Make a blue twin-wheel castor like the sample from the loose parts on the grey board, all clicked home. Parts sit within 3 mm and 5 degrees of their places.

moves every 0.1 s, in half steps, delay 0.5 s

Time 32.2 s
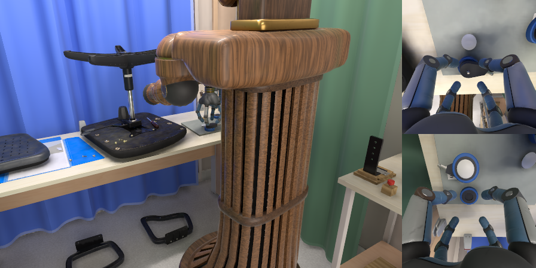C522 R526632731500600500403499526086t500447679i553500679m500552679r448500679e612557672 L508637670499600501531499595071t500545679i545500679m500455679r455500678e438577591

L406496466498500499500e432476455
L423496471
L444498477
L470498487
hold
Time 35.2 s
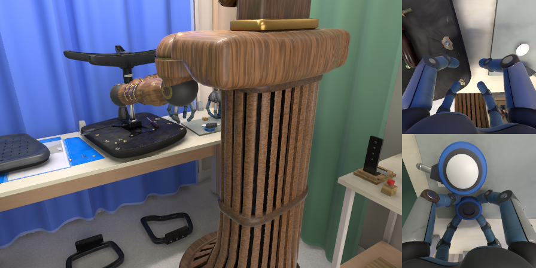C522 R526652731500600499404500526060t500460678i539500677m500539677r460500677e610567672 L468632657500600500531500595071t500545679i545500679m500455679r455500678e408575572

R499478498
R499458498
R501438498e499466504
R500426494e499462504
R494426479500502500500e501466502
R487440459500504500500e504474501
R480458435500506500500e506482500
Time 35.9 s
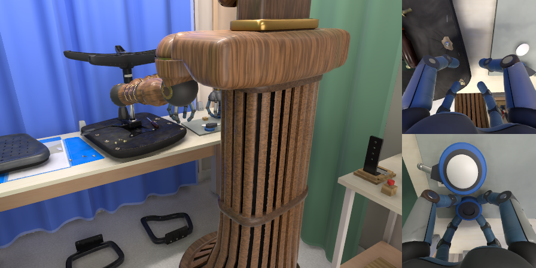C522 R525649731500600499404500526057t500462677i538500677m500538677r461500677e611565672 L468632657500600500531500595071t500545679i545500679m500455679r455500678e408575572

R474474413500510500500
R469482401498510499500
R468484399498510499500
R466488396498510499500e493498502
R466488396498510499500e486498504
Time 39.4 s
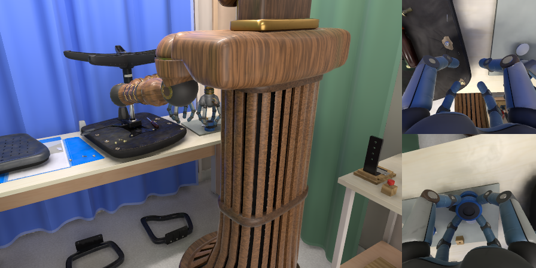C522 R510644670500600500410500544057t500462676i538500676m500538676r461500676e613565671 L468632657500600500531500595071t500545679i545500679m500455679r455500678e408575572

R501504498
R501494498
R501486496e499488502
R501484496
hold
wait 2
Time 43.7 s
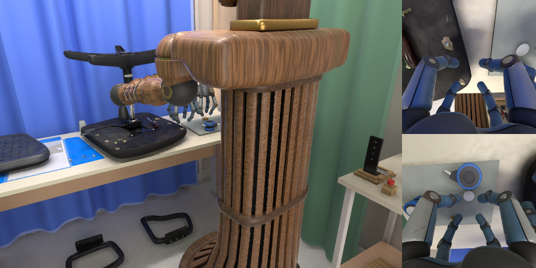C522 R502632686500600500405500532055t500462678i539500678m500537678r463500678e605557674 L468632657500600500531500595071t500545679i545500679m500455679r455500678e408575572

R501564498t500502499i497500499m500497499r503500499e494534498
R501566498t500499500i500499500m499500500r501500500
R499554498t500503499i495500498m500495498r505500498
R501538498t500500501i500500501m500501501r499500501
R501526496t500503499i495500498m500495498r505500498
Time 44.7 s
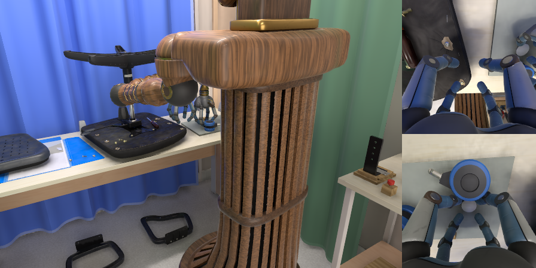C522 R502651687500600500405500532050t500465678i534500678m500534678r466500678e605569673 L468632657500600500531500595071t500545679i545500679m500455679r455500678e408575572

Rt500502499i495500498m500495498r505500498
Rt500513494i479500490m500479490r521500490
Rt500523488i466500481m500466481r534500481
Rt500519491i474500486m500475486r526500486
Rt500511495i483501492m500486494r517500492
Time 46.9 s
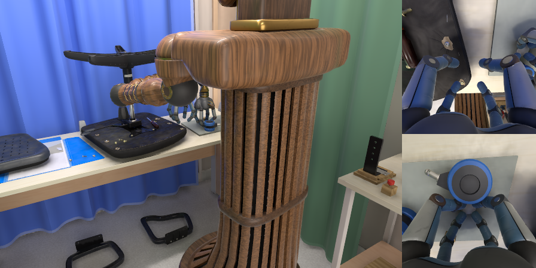C522 R502652687500600500405500532024t500478674i524498675m501521674r477501675e605569673 L468633657500600500531500595071t500545679i545500679m500455679r455500678e408575572

R517442463
R525454451
R523468451
R519480458
R510490474
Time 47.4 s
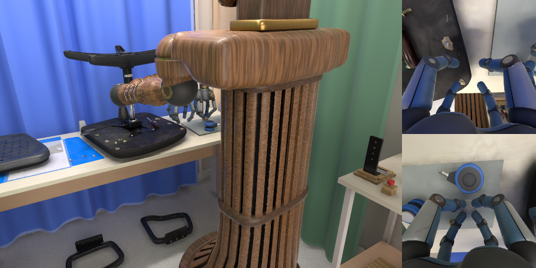C522 R503634685500600500405500532023t500478674i524498675m501521674r477501675e607559674 L468632657500600500531500595071t500545679i545500679m500455679r455500678e408575572

hold
hold
hold
R503512490498500499500
R505526485499500498500e496514501
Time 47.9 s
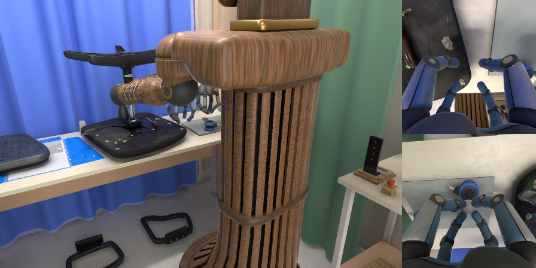C522 R508627674500600501405500532023t500478674i524498675m501521674r477501674e612555672 L468632657500600500531500595071t500545679i545500679m500455679r455500678e408575572

R505532485499500498500e496514501
R503532489e494516500
R502530492
R501526496
R499518498
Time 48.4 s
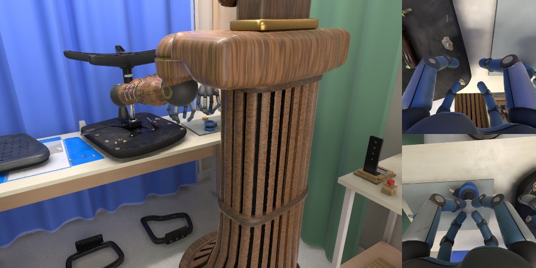C522 R509630672501600499405501532023t500478674i524498675m501521674r477501674e612557672 L468632657500600500531500595071t500545679i545500679m500455679r455500678e408575572

R499512498
R499510496
R501510498
R501512498
R501516498
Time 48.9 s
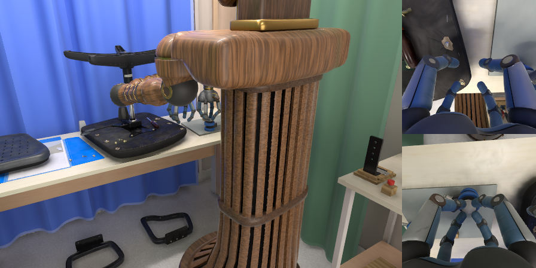C522 R509638671501600498405502532023t500478674i524498675m501521674r477501674e612561672 L468632657500600500531500595071t500545679i545500679m500455679r455500678e408575572

R501516498
hold
R501508498
R501502498
R501494498
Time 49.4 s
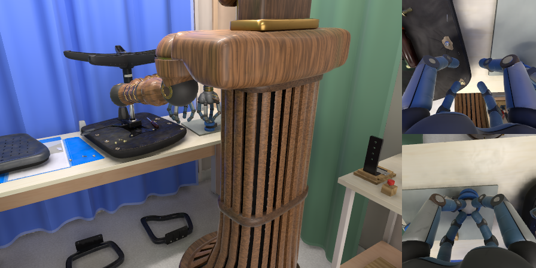C522 R509639671501600499405502532024t500478674i524498675m502521674r478501674e612562672 L468632657500600500531500595071t500545679i545500679m500455679r455500678e408575572

R501488498
hold
R499492496
hold
hold
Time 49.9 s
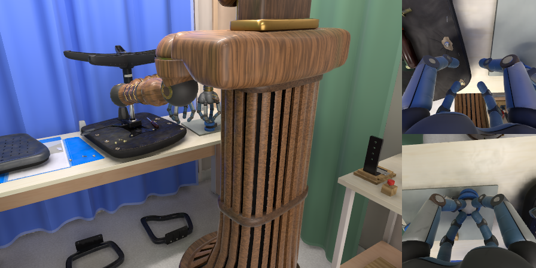C522 R509639671502600498405502532023t500478674i524498675m502521674r478501674e612562672 L468633657500600500531500595071t500545679i545500679m500455679r455500678e408575572

R501504498
R501508498t500514492i474502483m498477485r525499484
R501506498t500512493i476502485m498480487r522499486
Rt500511494i478502487m498481488r521499487
Rt500505497i486502492m499489493r513499492
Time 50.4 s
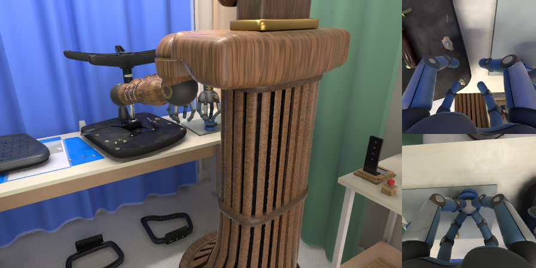C522 R509638671501600499405502532023t500478674i524498675m502521674r478501674e612562672 L468632657500600500531500595071t500545679i545500679m500455679r455500678e408575572

R499500496t500494502i501502500m499504501r498499500
Rt500487505i512502504m499515505r487499504
Rt500485505i514502504m499517505r485499504
Rt500486504i515501504r484500505
Rt500490503i510501503m499510503
Rt500497501i508501502r492500503
R501502498i502500500r490500503e498498501
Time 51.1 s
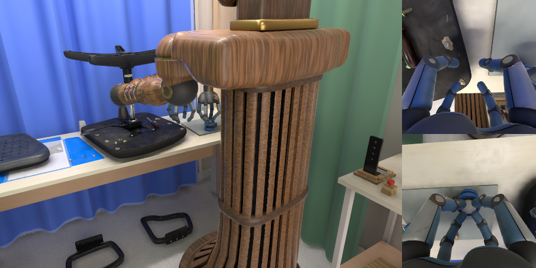C522 R509639671501600499405502532026t500476674i524498675m501521674r477501674e612562672 L468632657500600500531500595071t500545679i545500679m500455679r455500678e408575572

R501496498i499500499m500501500r490500503e498496501
R501486498t500500499i499499499r490500502e498494501
R501466498r493500502e499484502
R501448498r502500499e495476503
R499436496m500501500r505500499e497468503
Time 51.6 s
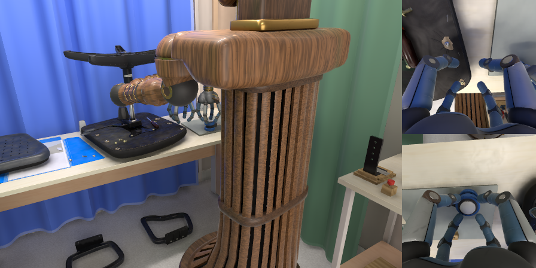C522 R509639671501600499405502532059t500460680i541501680m500539679r464500678e612562672 L468632657500600500531500595071t500545679i545500679m500455679r455500678e408575572

R499430496r506500498e497462503
R499438498
R499452498
R501474498r501500500
R501492498
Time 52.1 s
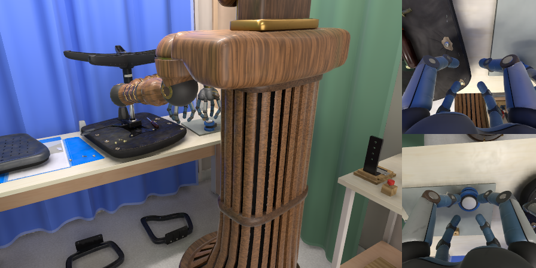C522 R509630671501600499405502532059t500460679i540500679m500539679r455500680e612556672 L468632657500600500531500595071t500545679i545500679m500455679r455500678e408575572

hold
R499498498
hold
hold
hold
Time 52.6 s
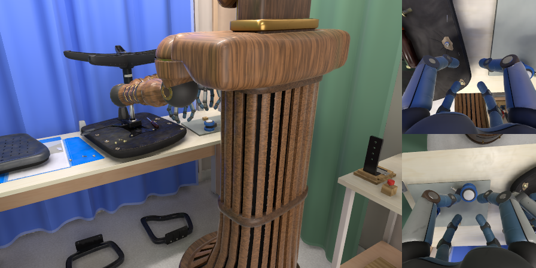C522 R509618671501600499405502532060t500460679i540500679m500540679r460500679e612550672 L468632657500600500531500595071t500545679i545500679m500455679r455500678e408575573

hold
hold
hold
hold
hold
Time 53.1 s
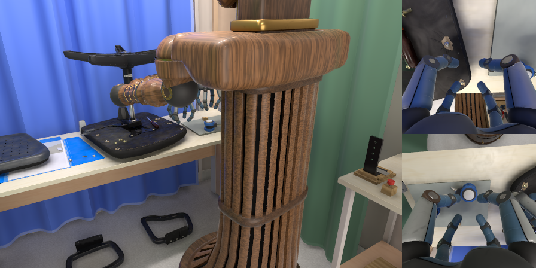C522 R509618671501600499405502532060t500460679i540500679m500540679r460500679e612550672 L468632657500600500531500595071t500545679i545500679m500455679r455500678e408575572

hold
hold
hold
hold
hold
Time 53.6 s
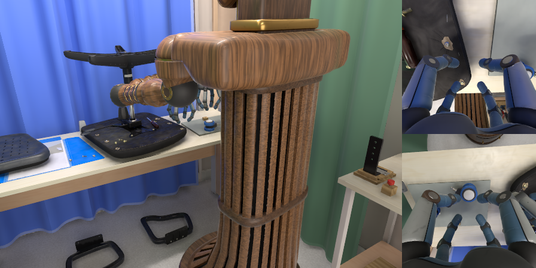C522 R509618671501600499405502532060t500460679i540500679m500540679r460500679e612550672 L468632657500600500531500595071t500545679i545500679m500455679r455500678e408575572

done
